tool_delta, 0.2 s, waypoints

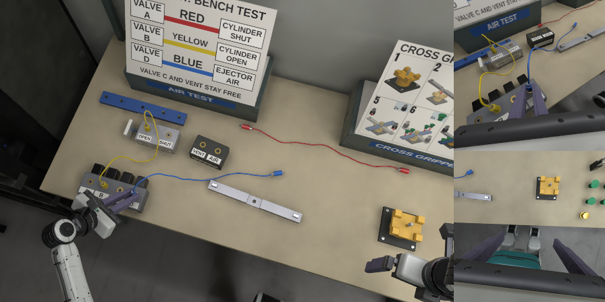R 393 906 20, 0 100 0, 92 0 -39, 128. L -275 1107 260, 45 72 53, 76 0 -65, 15. Base. Camera 2024, 0 94 34, 100 -1 0

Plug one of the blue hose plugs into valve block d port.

R500500500 L500500499500500500485 B500500500
